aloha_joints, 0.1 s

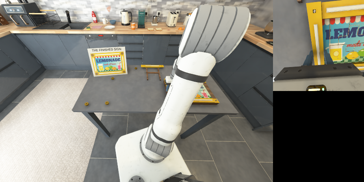R joints 41 13 124 -1 44 -22, 362 -268 51, -2 1 -100, -32 -95 0, 35. Torso joints 448. Base. Head -18 50. Camera -3 126 595, 61 -20 -77, -31 -95 0
[0.720, 0.232, 2.159, -0.013, 0.775, -0.383, 0.32, 0.448, 0.000, 0.000, 0.000, -0.311, 0.874]

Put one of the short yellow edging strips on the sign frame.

[0.722, 0.229, 2.172, -0.004, 0.749, -0.390, 0.01, 0.448, 0.000, 0.000, 0.000, -0.310, 0.874]
